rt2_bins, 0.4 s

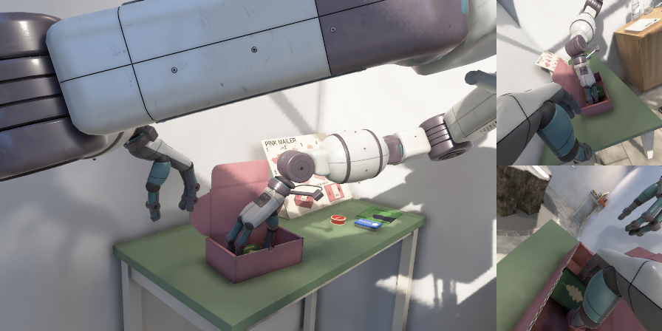R 596 -18 835, 21 -4 -98, 15 99 -1, 69, tips 21 12 153, 29 102 155, 6 101 154. L 636 204 990, 0 0 -100, -13 99 0, 70, tips 21 -13 153, 30 -103 155, 6 -104 155. Base. Camera -67 669 1267, 69 -69 -21, -70 -71 3

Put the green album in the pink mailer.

0 128 128 123 128 128 128 140 128 128 128 128 128 128 128 128 128 128 128 128 128 128 128 104 128 128 128 128 128 128 128 128 128 128 128 128
